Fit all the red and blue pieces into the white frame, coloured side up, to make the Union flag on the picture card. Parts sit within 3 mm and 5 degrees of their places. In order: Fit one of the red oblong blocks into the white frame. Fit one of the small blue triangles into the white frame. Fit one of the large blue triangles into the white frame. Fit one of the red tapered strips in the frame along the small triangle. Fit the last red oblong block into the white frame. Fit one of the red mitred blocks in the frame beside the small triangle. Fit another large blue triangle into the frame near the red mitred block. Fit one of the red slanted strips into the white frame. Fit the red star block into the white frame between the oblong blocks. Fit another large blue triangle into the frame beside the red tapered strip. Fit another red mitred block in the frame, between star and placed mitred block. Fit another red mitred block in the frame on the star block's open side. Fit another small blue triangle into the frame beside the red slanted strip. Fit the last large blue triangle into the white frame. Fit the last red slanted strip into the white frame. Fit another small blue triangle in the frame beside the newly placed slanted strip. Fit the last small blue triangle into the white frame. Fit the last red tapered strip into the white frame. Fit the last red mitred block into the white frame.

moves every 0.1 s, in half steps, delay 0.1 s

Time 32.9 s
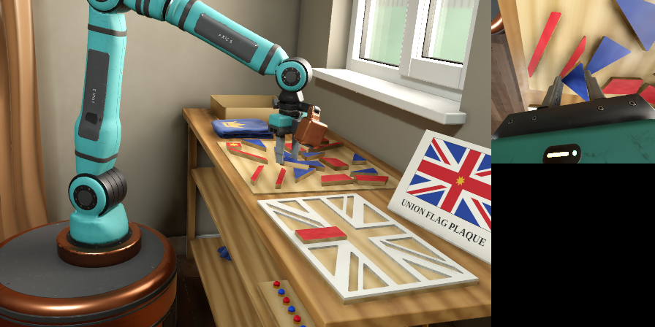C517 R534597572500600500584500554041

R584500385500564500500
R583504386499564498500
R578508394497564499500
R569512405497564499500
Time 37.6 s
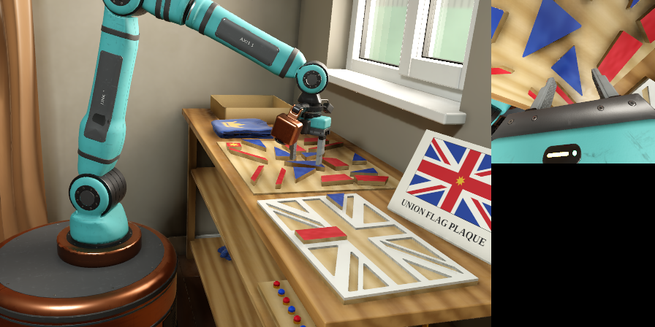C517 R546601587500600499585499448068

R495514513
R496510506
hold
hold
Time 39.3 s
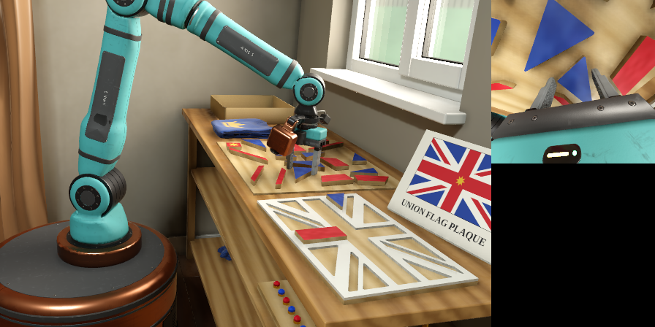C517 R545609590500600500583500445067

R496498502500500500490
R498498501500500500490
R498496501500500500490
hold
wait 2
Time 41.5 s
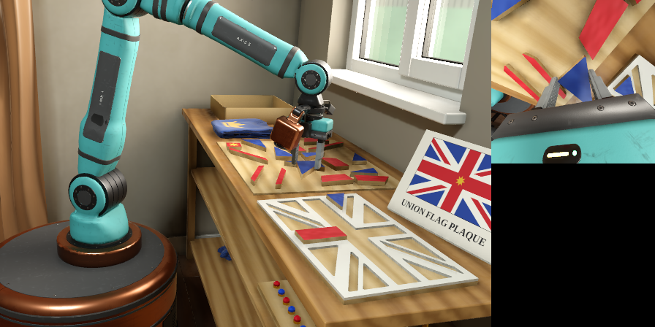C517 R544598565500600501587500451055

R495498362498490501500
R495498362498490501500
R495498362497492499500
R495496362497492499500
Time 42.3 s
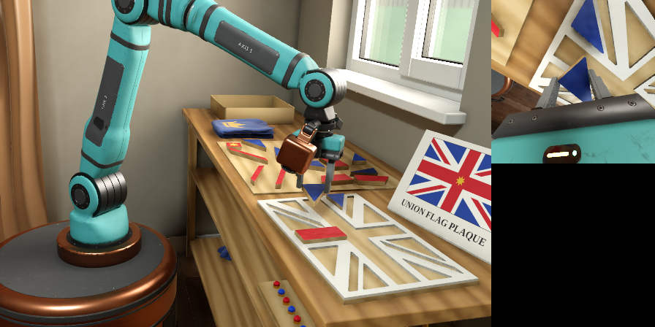C517 R543597519500600500592500461055

R495498362499490498500
R495498362499490498500
R493500362497490499500
R494502364498490501500
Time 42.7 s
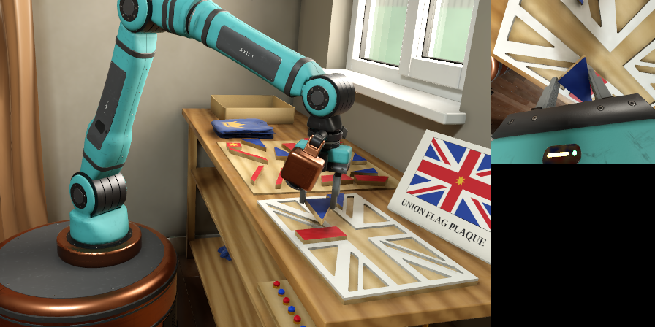C517 R542597499500600501594500466055

R496508374498492501500
R496510387498492501500
R495514409498492501500
R495516431499492498500
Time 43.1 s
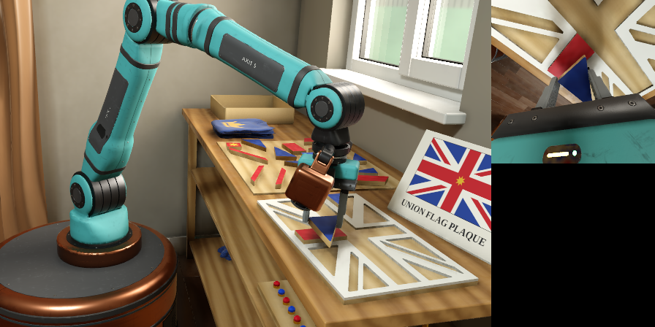C517 R542599476500600500596501472055

R496516454
R497516473
R499510487
R498506494
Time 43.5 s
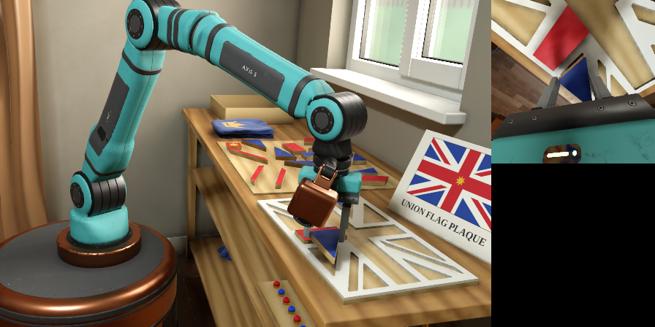C517 R541602468500600500597500474055

hold
hold
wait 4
R498502501500496500500
R496508502500492500500
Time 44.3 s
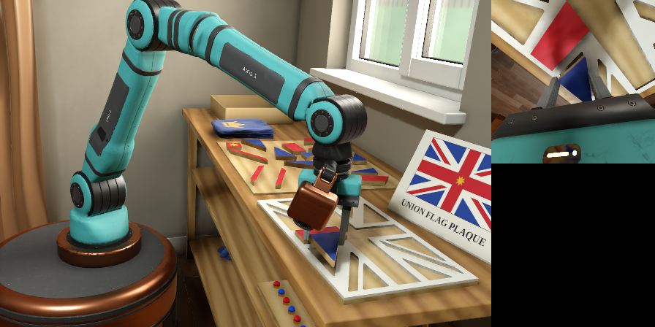C517 R541603467500600500597500474055

R496514502
R496516500
R497516499
R497514499
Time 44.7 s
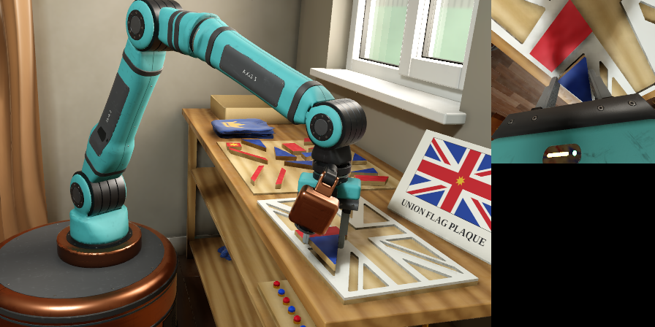C517 R541605468500600500597500478055

R498512501
R498508501500500500510
R498504501500500500507
hold
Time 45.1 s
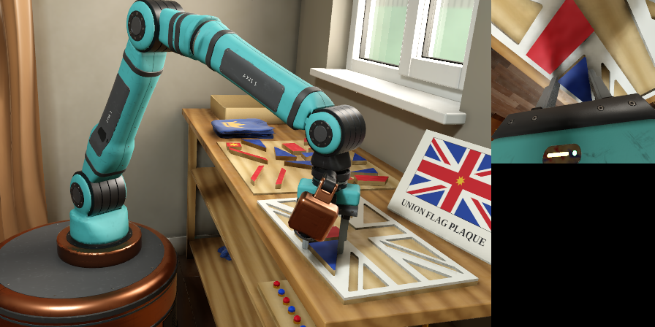C517 R541608468500600500598500478056

hold
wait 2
R498490501
R498482501
R497470503
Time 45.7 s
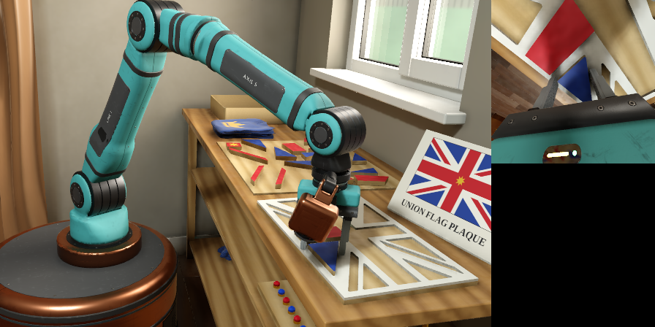C517 R541608467500600500598500478062

R495462509
R488456529
R482454551500500500465
R472460583
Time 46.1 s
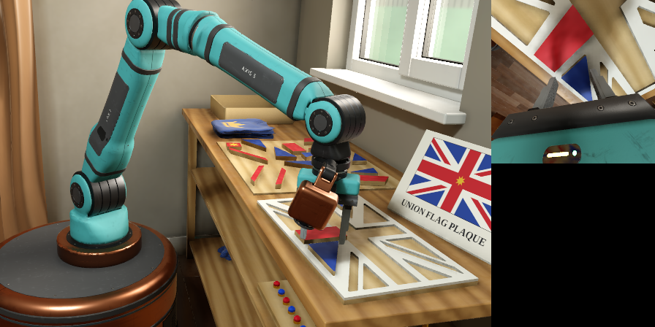C517 R541603469500600500598500478062

R464468606
R457480626
R455488631
R454494636
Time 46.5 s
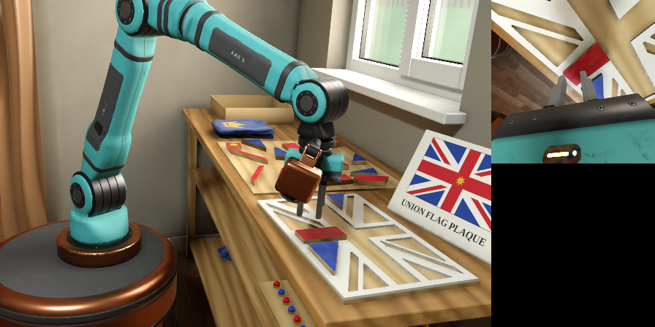C517 R535598487500600500597500478027

R454498636
R454498636
R453496636
R453496636
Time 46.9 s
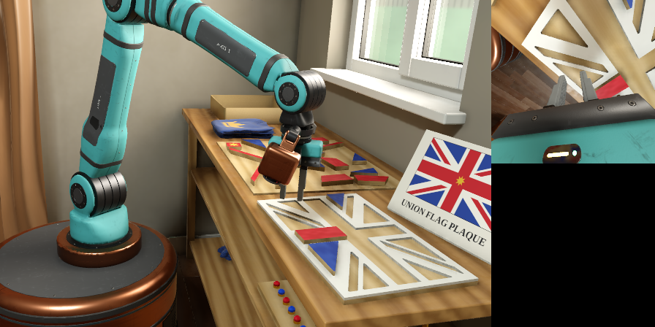C517 R528598510500600500597500478027

R454496636
R454498636
R454498636
R454500634500498500500
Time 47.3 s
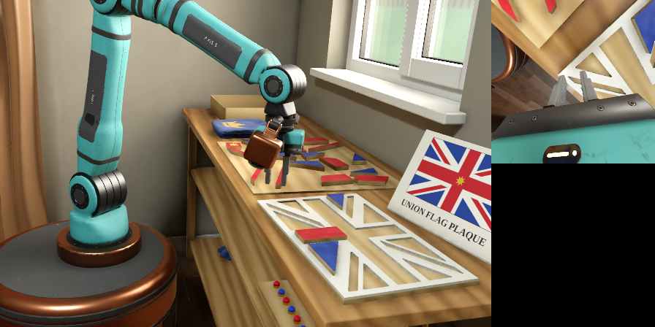C517 R521598532500600500597500478027

R455502631
R458508623
R462512611
R468516591
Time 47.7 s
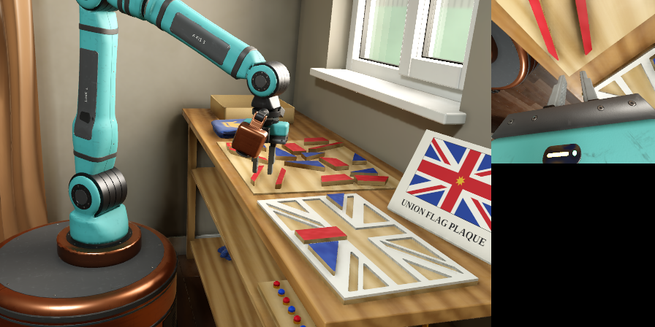C517 R514599554500600499598500478027

R474518569
R484520545
R490516528
R495514513
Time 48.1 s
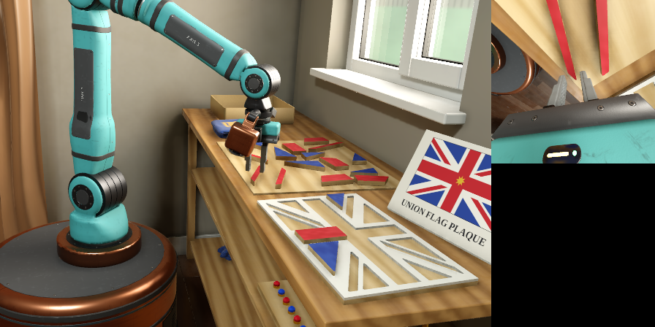C517 R511602564500600499598500479027

R496508506
hold
R498500501
hold
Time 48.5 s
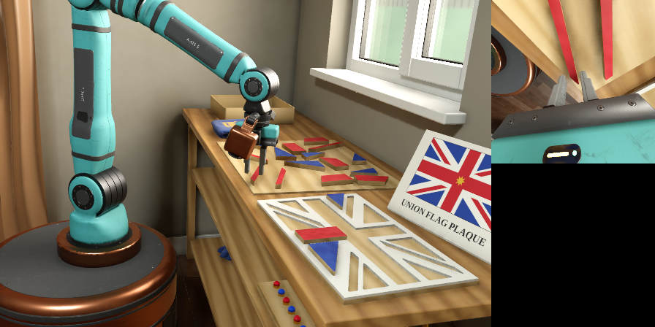C517 R510604566500600500598500479027

hold
R498506501
R498514501
R498520501
R498520501
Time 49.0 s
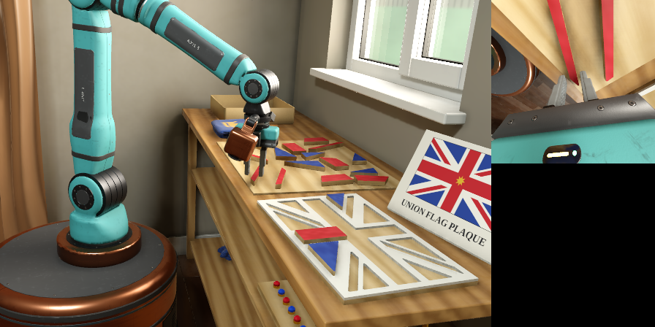C517 R510605566500600500598500479027

R496516502
R496512502
R497508499
hold
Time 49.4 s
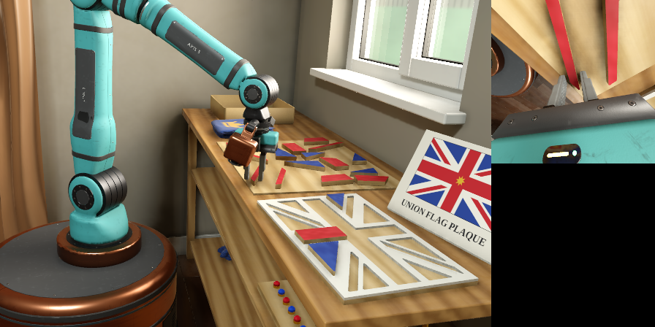C517 R510608566500600500598500479027

hold
R498498501500500500473
hold
hold
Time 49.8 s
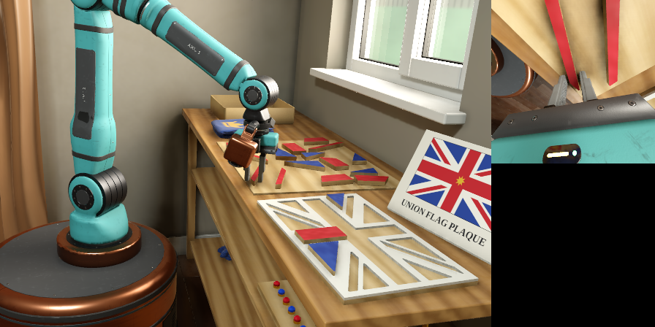C517 R510609566500600500598500479015

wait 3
R498490501
R498482501
R499468498
R504460494
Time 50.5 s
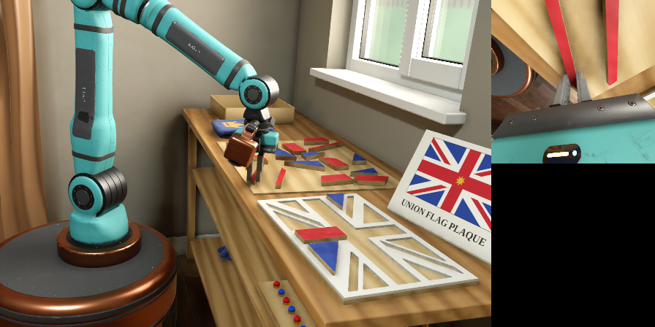C517 R510608566500600500598500479014

R517454482
R534452467
R556458447
R573468431
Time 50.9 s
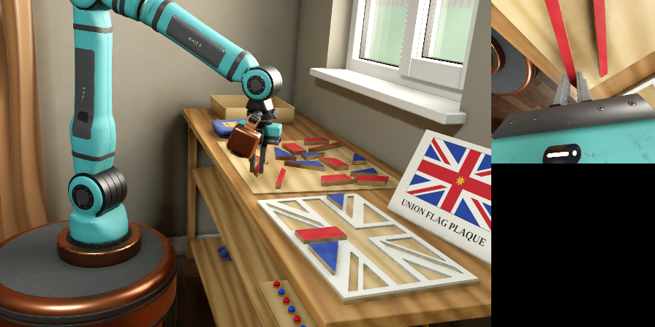C517 R512602565500600500598500479014

R586482419
R592490414
R595494411
R595496411
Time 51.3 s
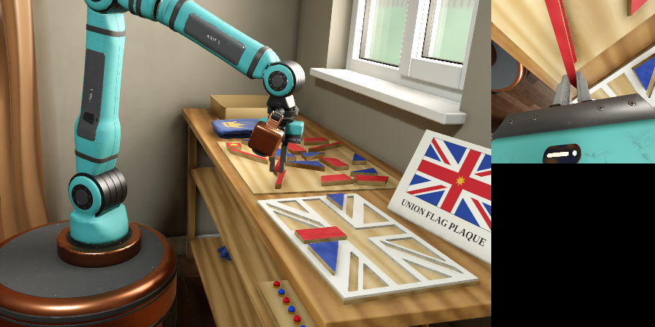C517 R526598551499600500598501479014

R593498412
R593498412
R593500412499498498500
R592502414
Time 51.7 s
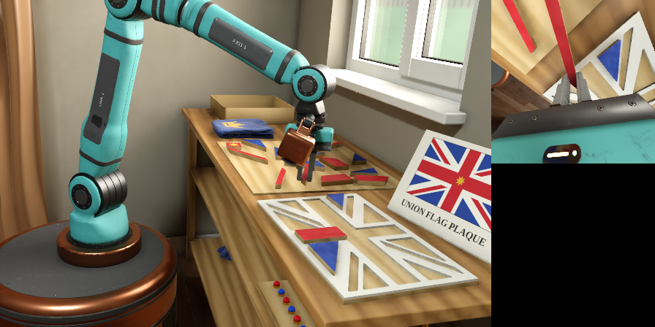C517 R542597536499600500598501479014

R585508422
R576512427
R562514440
R548516454
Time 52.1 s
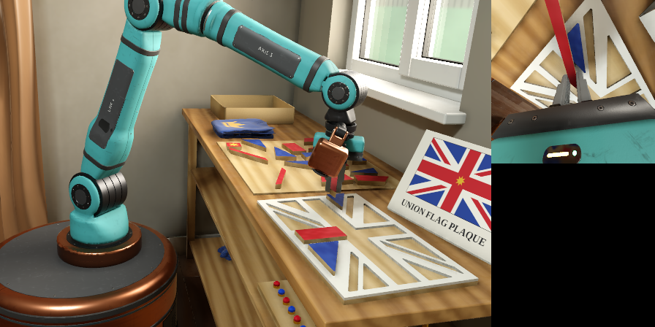C517 R557599523499600500598501480014

R532516472
R517514484
R508510492
R500506496
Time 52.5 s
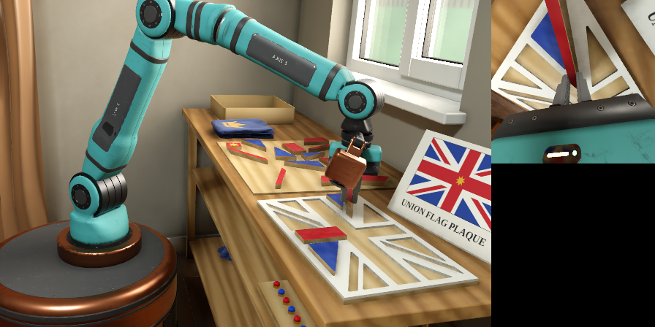C517 R563602517500600500598500480014

R499502498
hold
R498498501
hold
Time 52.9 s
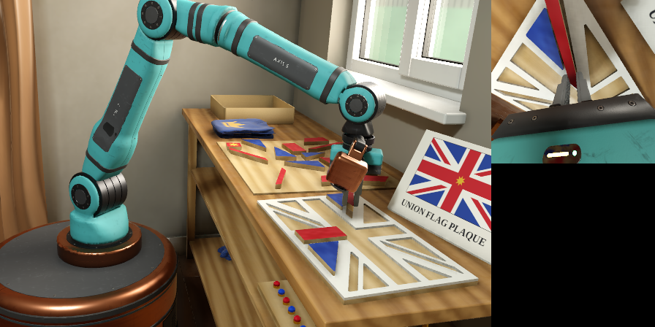C517 R564603516500600500598500480014

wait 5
R498502501500504500500
R500506500500506500500
R500512500
R499514498
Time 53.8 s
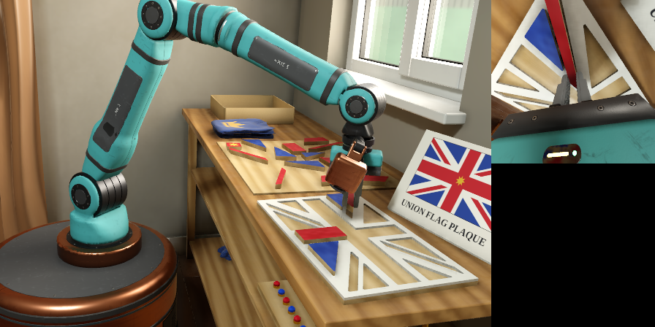C517 R564604516500600500598500478014

R497514499
R497514499
R498512501
R498510501500500500510
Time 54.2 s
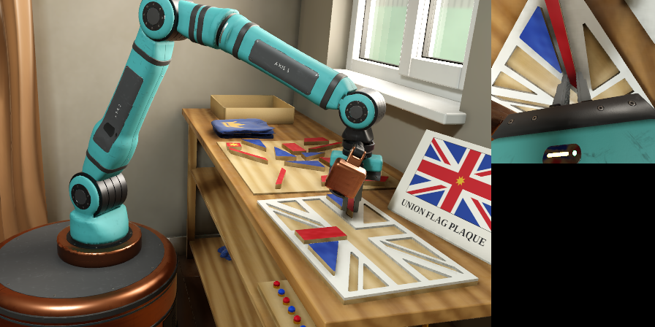C517 R564607516500600500597500477014

R498506501500500500507
hold
hold
hold
